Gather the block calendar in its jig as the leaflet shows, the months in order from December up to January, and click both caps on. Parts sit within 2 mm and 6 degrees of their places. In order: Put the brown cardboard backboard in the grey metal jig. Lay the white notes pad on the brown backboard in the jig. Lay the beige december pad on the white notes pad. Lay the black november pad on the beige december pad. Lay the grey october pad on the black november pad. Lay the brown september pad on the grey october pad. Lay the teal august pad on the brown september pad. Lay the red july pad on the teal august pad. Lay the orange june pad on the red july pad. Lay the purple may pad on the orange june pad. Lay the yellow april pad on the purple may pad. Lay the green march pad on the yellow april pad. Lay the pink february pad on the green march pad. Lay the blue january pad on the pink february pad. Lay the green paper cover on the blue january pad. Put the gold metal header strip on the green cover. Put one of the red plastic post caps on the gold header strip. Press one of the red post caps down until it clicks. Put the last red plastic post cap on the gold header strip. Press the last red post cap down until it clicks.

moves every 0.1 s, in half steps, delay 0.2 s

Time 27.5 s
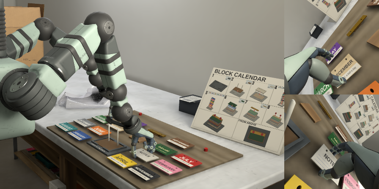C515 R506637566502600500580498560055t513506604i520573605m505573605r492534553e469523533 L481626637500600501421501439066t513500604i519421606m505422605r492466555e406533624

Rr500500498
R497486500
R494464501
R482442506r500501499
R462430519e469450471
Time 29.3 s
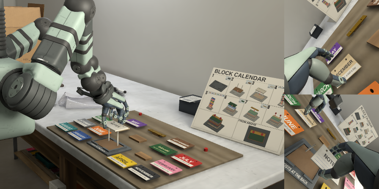C515 R478616582502600500579499561055t513506604i520573605m505573605r492535549e456509528 L481626637500600501421501439066t513500604i519421606m505422605r492466555e406533624

R473504532498500499500e506522522
R473506532e502524527
R479508524e507522521
R489508511e515518514
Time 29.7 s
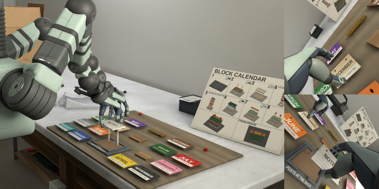C515 R476616586502600500579499561055t513506604i520573605m505573605r492535549e456511531 L481626637500600501421501439066t513500604i519421606m505422605r492466555e406533624

R496510502e518518509
R500510497e515514507
R500514497
R500524497
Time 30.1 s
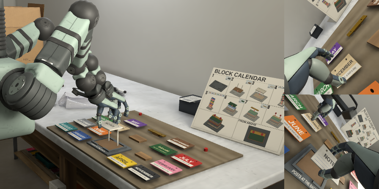C515 R473618589502600499579499561055t513506604i520573605m505573605r492535549e458515534 L481626637501600501421501439066t513500604i519421606m505422605r492466555e406533624

R498534499e518530519
R498544499e528544522
R500550497e527548524
R500548497e527548521
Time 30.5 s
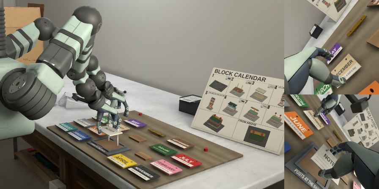C515 R473624589502600499579499561055t513506604i520573605m505573605r492535549e460519536 L481626637501600501421501439066t513500604i519421606m505422605r492466555e406533624

R500540497t500506500i500498500m500498500e526544515
R497526498t500502500i500499500m500499500e520532510
R494512498t500499500i500501500m500501500
hold
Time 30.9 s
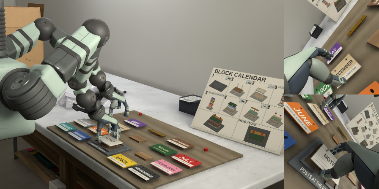C515 R473634589502600499579499561055t513506604i520573605m505573605r492535549e466528540 L481626637500600501421501439066t513500604i519421606m505422605r492466555e406533624

Rt500499500i500501500m500501500
Rt500499500i501501500m500501500
Rt500497500i501503500m500503500
Rt500496500i501506500m500504500r500499502
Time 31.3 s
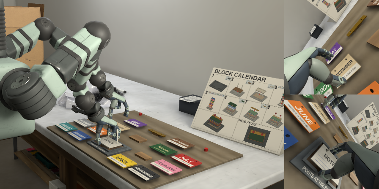C515 R472635589502600499579499561058t512504604i519574605m505574605r492535549e466530541 L481626637501600501421501439066t513500604i519421606m505422605r492466555e406533624

Ri501507500r500499504
Rr500499504
R500496500i501504500m500501500r500499504
R500472497i501502500
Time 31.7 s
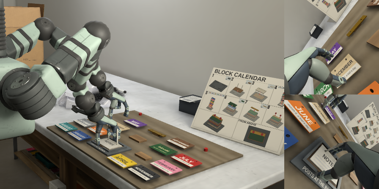C515 R472635589502600499579499561065t512501604i519579605m505578605r492534552e466530541 L481626637500600501421501439066t513500604i519421606m505422605r492466555e406533624

R500442497i501500500r500500502
R504414488i500498500
R508402476i500497500
R526430447
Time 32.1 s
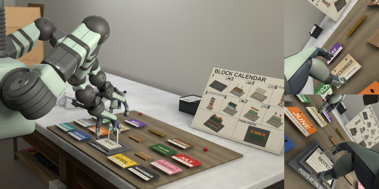C515 R472629589502600500579499561067t512500604i520582605m505578605r492533555e466525539 L481626637500600501421501439066t513500604i519421606m505422605r492466555e406533624

R545470416
R556500399e561490418
R554514398502500501500
R554520398
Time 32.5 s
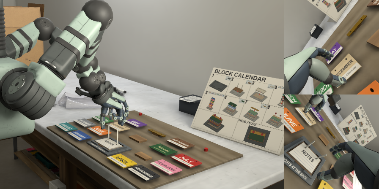C515 R478615579503600500579498561066t512500604i520579605m505578605r492534555e469514524 L481625637501600501421501439066t513500604i519421606m505422605r492466555e406533624

R554520398
R552522398499500502500
R552524401
R551524403502500501500e551548360
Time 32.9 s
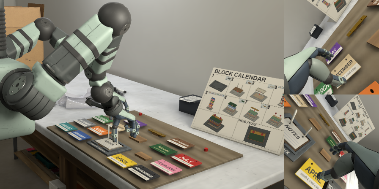C515 R490618558502600500579498561066t512500604i520579605m505578605r492534555e482515506 L481626637500600501421501439066t513500604i519421606m505422605r492466555e406533624

R550522404e537560346
R540518422
R527514443 L498500499
R513506470 L497522500
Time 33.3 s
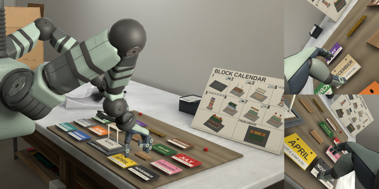C515 R503624535501600501579498561066t512500604i520579605m505578605r492534555e492524477 L482626636500600501421501439066t513500604i519421606m505422605r492466555e406533624

R505502491500500500500 L500546500500502500500
L500552500
L500542500t500498500m500501500
L498528499t500495500i500504500m500505500
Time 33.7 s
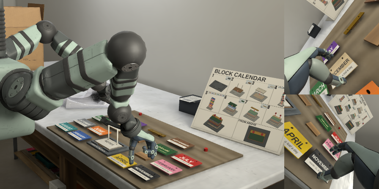C515 R506625530501600501579498561066t512500604i520579605m505578605r492534555e492530463 L482632636500600501420501440066t513500604i519421606m505422605r492466555e408536624

L497514498t500495500
L497504500t500495500m500505500
Lt500495500i501504500m500505500
R497498500 Lt499499500m500505500
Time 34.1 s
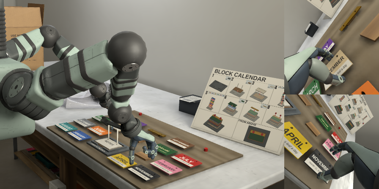C515 R506626530501600501579498561066t512500604i520579605m505578605r492534555e492530463 L482637636500600501420501440058t513496604i519425606m505426605r492466555e410541624

Li500504500m500499500
Lt500497500i499500500m500501500
Lt500491500i499501500m500503499r500500498
Lt501491500i500501500
L496498502i500502500r500500497
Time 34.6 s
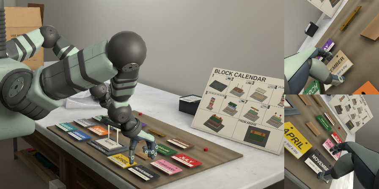C515 R506625530501600501579498561066t512500604i520579605m505578605r492534555e492530463 L482637636500600501420501440056t513496604i520427606m505427606r492466555e410541624

Li500503500m500504500
Lt500493500r500500498
Lr500500498
hold
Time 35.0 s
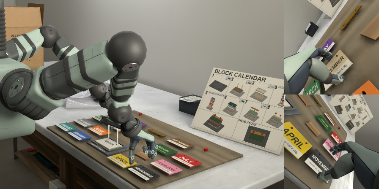C515 R506625530501600501579498561066t512500604i520579605m505578605r492534555e492530463 L482637636500600501420501440055t513494604i520427605m505427605r492466553e410541624

L497488498
L497466495r500499498
L492446478
L484436449
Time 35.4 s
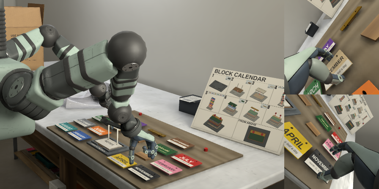C515 R506625530501600501579498561066t512500604i520579605m505578605r492534555e492530463 L482636636500600501420501440055t513494604i520427605m505427605r492466551e409540624

L481438424
L478444412
L477450406499500502500
L475462402
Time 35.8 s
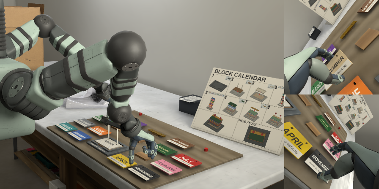C515 R505625530501600501579498561066t512500604i520579605m505578605r492534555e492530463 L479623625501600501420501440055t513494604i520427605m505427605r492465549e407530621

L474476401e519474456
L474490401e529482454
L476498410e530488452
L481500430
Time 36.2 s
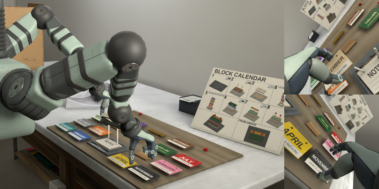C515 R506625530501600501579498561066t512500604i520579605m505578605r492534555e492530463 L475616607500600501420501440055t513494604i520427605m505427605r492465549e408522612

L486500453
L492498478
hold
hold
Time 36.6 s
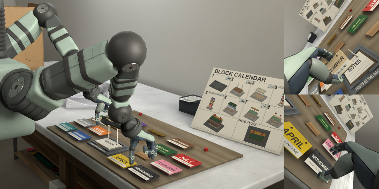C515 R506625530501600501579498561066t512500604i520579605m505578605r492534555e492530463 L471616591500600501420501440055t513494604i520427605m505427605r492465549e413519603

hold
R501520498 L512500484503500502500
R504542498 L525500468505502504500
R504548498 L526504464505502504500
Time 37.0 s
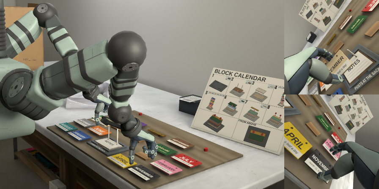C515 R506626530501600501579498561066t512500604i520579605m505578605r492534555e492530463 L471616591500600501420500440055t513494604i520427605m505427605r492465549e413519603

R500538500t500502500i500498500m500498500 L518506474
R496524502t500506500i500495500m500495500 L507508488
R494512501m500495500 L500508497
R496502502t500505500i500495500m500495500 L496512502
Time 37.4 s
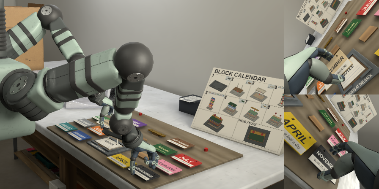C515 R507634529501600501580499561066t512500604i520578605m505578605r492534555e496536465 L476617585497600503420500440055t513494604i520427605m505427605r492465549e419520596

Rt500505500i500495500m500495500 L497516500
Rt500501500i500495500m501500500 L498524499
R498500499t500504500i499499500m500499500 L498532499
Rt500508500i499498500m500498500r500500498 L497544500
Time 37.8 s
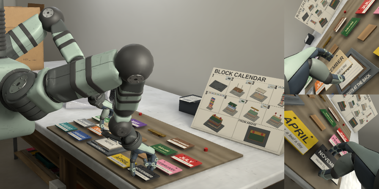C515 R506636530501600501579498561055t513505604i520573605m505573605r492534555e497538466 L476621584498600503420500440055t513494604i520427605m505427605r492465549e421522595

L496552502
Ri500497500m500496500r500500497 L498548503
Ri500496500 L497540500t500495500i500502500m500503500
Rr500500498 L497524500t500498500i500501500m500501500
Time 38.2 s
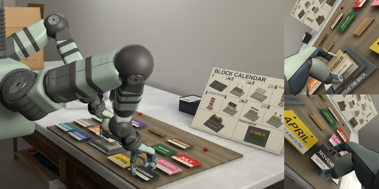C515 R506636529501600501579498561055t512506604i520573605m505573605r492534554e497538465 L476630584498600503420500440055t513494604i520427605m505427605r492465549e425528595

Rr500500498 L494512501t500501500i500499500m500499500
hold
Lt500501500i500499500m500499500
Rr500501498 Lt500501500i500499500m500499500
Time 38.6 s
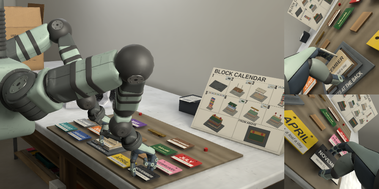C515 R506636529501600501579498561055t512506604i520573605m505573605r492534551e497538465 L476635584498600503420500440057t513495604i520426605m505426606r492465549e427532594

Lt500503500i500497500m500497500
Lt500504500i500496500m500496500
Lt500504500r500501502
Lr500501504
R496492502 L497490500r500501505
R496470505 L496462499r500500504
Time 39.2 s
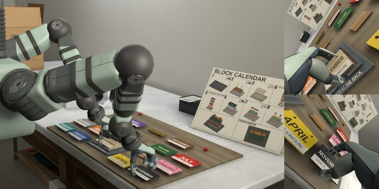C515 R506636529501600501579498561055t512506604i520573605m505573605r492535549e497538465 L476635584498600503420500440064t513499604i520422605m505422606r492465549e427532594

R489450517 L496432502e470458512
R474446543 L490408510
R460454570 L479410530r500500501
R452462587e479444631 L465444564498500499500
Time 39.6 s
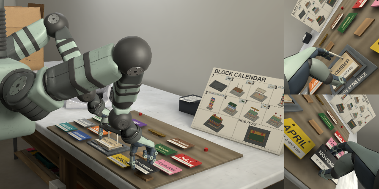C515 R505630532501600501579498561055t512506604i520573605m505573605r492535549e495533467 L476626585498600503420500440066t513500604i520422605m505422606r492466555e424527595

R449466592e469454628 L453482593
R449468592 L447506603498498499500
R450468590 L446514602
R451468589 L445518599498500499500
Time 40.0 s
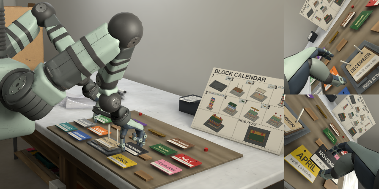C515 R497623547501600501579499561055t512506604i520573605m505573605r492535549e490521492 L470616597498600503420500440066t513500604i520421605m505422606r492466555e411519606

R450472590 L445520599498500499500e416530584
R450482590 L445522599
R452490584 L446524602498498499500
R463494567 L448522599
